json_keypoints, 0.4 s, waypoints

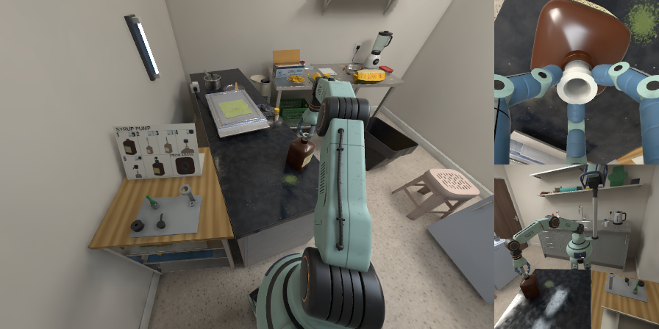R 512 -437 1023, 0 0 -100, 0 100 0, 31, tips 0 -23 146, 20 12 146, -21 11 146. Base. Camera 38 173 1569, 59 -31 -74, -47 -88 0
{"arm": {"points": [512.3, -437.7, 1142.6, 512.4, -462.8, 1022.5, 512.2, -411.8, 1022.6], "thumb": [0.0, -23.0, 146.1], "index": [20.4, 12.3, 146.0], "middle": [-20.6, 11.4, 145.9]}, "base": [0.0, 0.0, 0.000]}

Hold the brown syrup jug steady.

{"arm": {"points": [512.2, -437.6, 1123.2, 512.6, -455.8, 1003.2, 512.4, -419.2, 1003.2], "thumb": [0.0, -10.2, 140.4], "index": [5.4, 1.5, 138.1], "middle": [-4.6, 3.4, 138.9]}, "base": [0.1, -0.9, 0.000]}
